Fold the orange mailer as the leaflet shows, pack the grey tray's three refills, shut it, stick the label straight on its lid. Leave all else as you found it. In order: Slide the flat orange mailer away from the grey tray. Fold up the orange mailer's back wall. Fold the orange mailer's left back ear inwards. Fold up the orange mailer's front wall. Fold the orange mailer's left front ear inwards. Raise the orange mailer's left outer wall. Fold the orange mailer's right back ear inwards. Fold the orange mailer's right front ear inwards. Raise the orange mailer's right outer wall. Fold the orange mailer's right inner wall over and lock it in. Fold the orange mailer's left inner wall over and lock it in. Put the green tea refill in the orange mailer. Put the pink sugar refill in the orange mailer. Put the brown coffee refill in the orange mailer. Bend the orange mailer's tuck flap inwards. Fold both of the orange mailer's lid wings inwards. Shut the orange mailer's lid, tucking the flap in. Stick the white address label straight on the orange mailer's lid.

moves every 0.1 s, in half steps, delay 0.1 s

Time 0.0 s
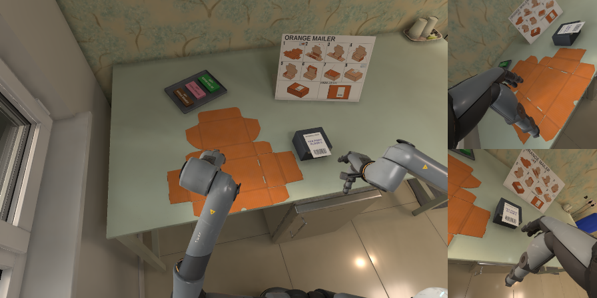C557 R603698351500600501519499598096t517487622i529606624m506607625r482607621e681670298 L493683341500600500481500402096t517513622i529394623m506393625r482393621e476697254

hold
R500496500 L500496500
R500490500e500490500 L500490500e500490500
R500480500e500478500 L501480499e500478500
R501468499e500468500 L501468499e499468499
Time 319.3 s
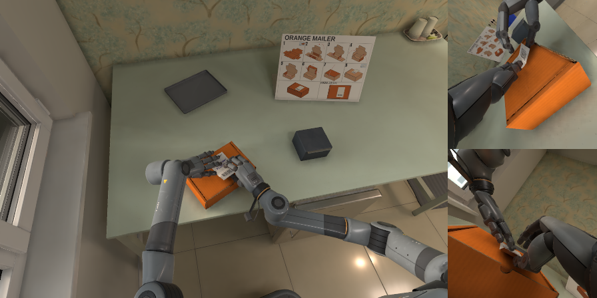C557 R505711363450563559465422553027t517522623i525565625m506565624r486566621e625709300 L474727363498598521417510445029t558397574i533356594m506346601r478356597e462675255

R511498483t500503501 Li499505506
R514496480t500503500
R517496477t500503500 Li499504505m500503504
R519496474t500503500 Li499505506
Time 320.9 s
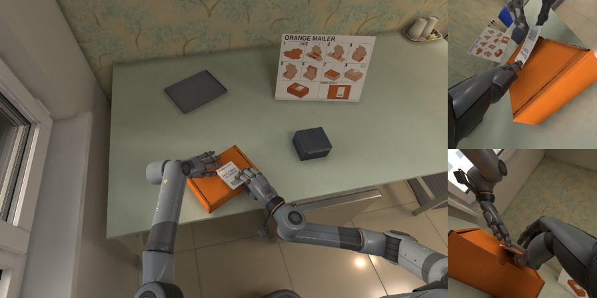C557 R515709350450563559465423553023t517526624i525565625m506565624r486565621e635712295 L475727363498598521417510445028t558397574i533358597m506347602r478356597e462675255

L494492500i499504504
L496488499i500502503m500501501
R499500501 L496486493m500499499e490486493
R496498504 L494484480i500499499
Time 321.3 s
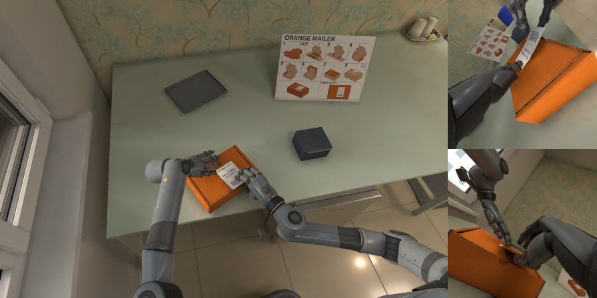C557 R515709351450563559465423553023t517526624i525565625m506565624r486565621e635712295 L474725363497598520417508445025t558397574i533361600m506349603r478356597e461673254

R494498509 L494482469i500497497m500498498
R493500510 L491484463
R493500507 L490488468i500498498
R496500504 L494492483
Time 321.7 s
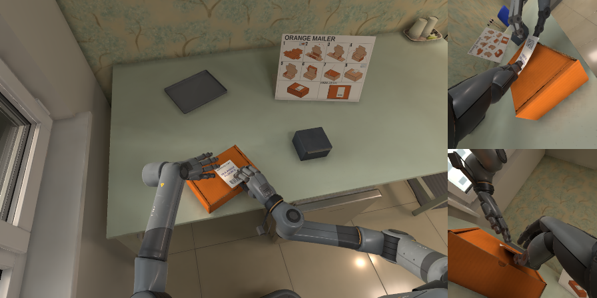C557 R514709352450563559465423553023t517526624i525565625m506565624r486565621e633712296 L472721357496598520417508444028t558397574i533358597m506347601r478356597e457672247

Li500500499
hold
Rt501500499
hold
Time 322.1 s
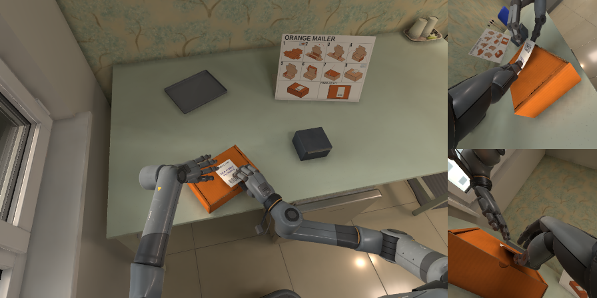C557 R513709353450563559465423553023t517526624i525565625m506565624r486565621e633712296 L472721356496598520417508444028t558397574i533358596m506347601r478356597e457672247

hold
R500500497t500499500 L499500499
L499500499
R501500499
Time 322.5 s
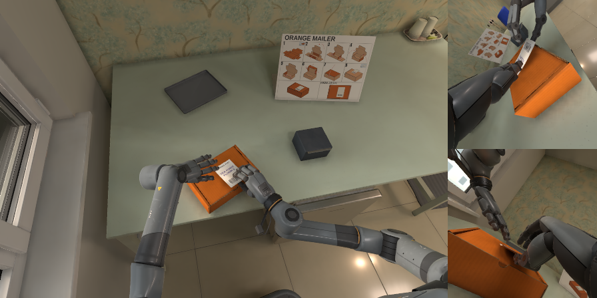C557 R513709352450563559465423553023t517526623i525565625m506565624r486565621e633712296 L472721356496598520417508444028t558397574i533358596m506347601r478356597e457672247

hold
hold
R497500506t499500501
R493500510
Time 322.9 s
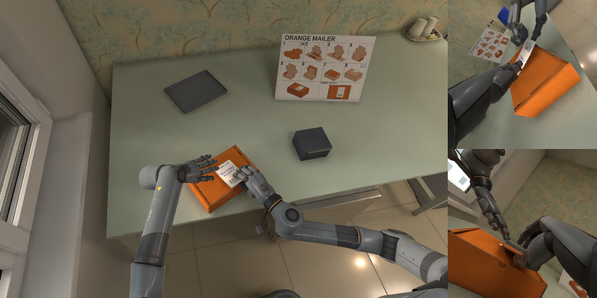C557 R513709353450563559465423553023t517526623i525565625m506565624r486565621e633712296 L472721355496598520417508444028t558397574i533358596m506347601r478356597e457672247

R492500511
R493502513t500501500
R494504511
R493504510
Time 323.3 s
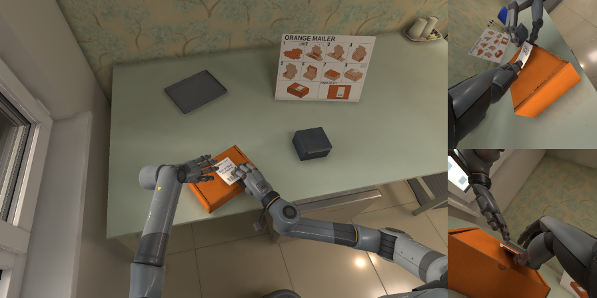C557 R512709355450563559465423553023t517526624i525565625m506565624r486565621e631711297 L471721356496598520417508444028t558397574i533358596m506347601r478356597e457672247

R493506510
R493504510
R496504507
hold
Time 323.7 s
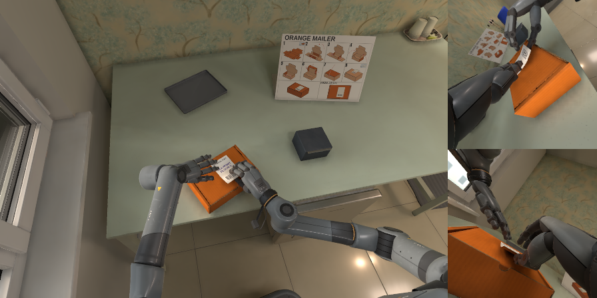C557 R510710357450563559465423553023t517526624i525565625m506565624r486565621e630711297 L471721355496598520417508444028t558397574i533358596m506347601r478356597e457672247

hold
hold
L514504505
L528510514500502500500
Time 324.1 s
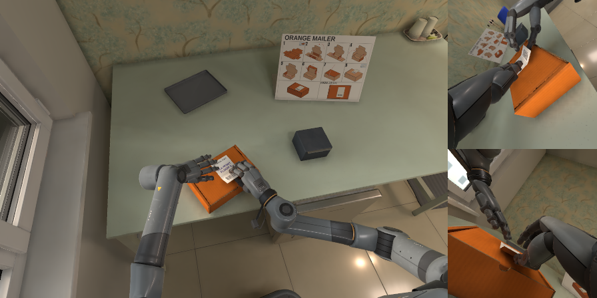C557 R510710357450563559465423553023t517526624i525565625m506565624r486565621e630711297 L472721356496598520417508444028t558397574i533358596m506347601r478356597e457672247

L533516518
L528518517500502500500
L517522508
L507522501
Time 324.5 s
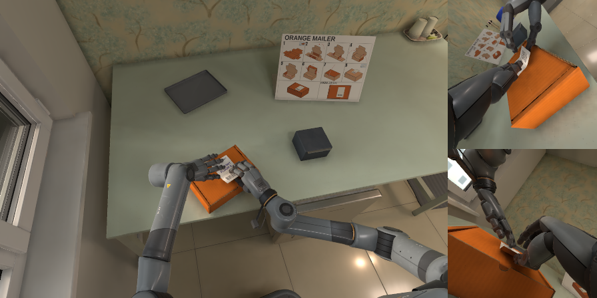C557 R510710357450563559465423553023t517526624i525565625m506565624r486565621e630711297 L478725359497598519416508446028t558397574i533358596m506347601r478356597e460674251

L499520499
L500516500i500501501
L500516500i500501502
L501518499i500501502m500502503
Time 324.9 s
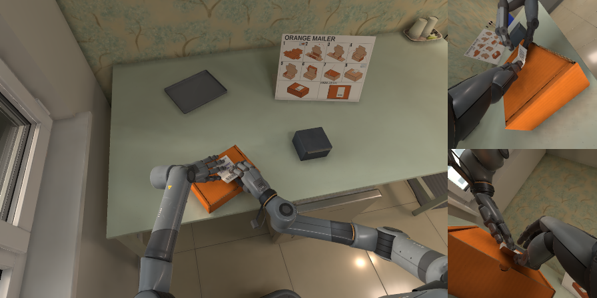C557 R510710357450563559465423553023t516526624i525565625m506565624r486565621e630711297 L478727359498598521416510446030t558397574i534355594m506345599r478356597e460675251

R500498500 L501516499
Li500503505
Lm500505505
Rt501500500 Li499505506m500505506
